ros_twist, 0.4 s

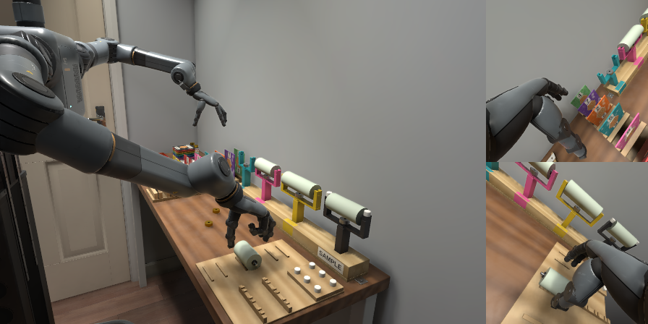R 539 -322 68, -1 1 -100, 98 19 0, 74, tips 17 1 124, 28 92 125, 6 92 125, -13 40 67. L 560 290 252, 0 0 -100, -99 12 0, 96, tips 17 13 122, 29 -106 123, 6 -107 125, -18 -107 121. Base. Camera 325 -980 476, 28 92 -29, 96 -28 2

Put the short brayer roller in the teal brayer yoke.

right_twist: {linear: {x: -0.001, y: 0.000, z: -0.006}, angular: {x: -0.02, y: -0.01, z: -0.02}}
right_gripper: {position: 0.075}
right_thumb: {thumb_x: 0.000, thumb_y: 0.000, thumb_z: 0.000}
right_index: {index_x: 0.000, index_y: -0.003, index_z: 0.000}
right_middle: {middle_x: 0.000, middle_y: -0.004, middle_z: 0.000}
right_ring: {ring_x: 0.000, ring_y: 0.000, ring_z: 0.000}
left_twist: {linear: {x: 0.000, y: 0.000, z: 0.000}, angular: {x: 0.00, y: 0.00, z: 0.00}}
left_gripper: {position: 0.096}
left_thumb: {thumb_x: 0.000, thumb_y: 0.000, thumb_z: 0.000}
left_index: {index_x: 0.000, index_y: 0.000, index_z: 0.000}
left_middle: {middle_x: 0.000, middle_y: 0.000, middle_z: 0.000}
left_ring: {ring_x: 0.000, ring_y: 0.000, ring_z: 0.000}
cmd_vel: {linear: {x: 0.000, y: 0.000}, angular: {z: 0.000}}
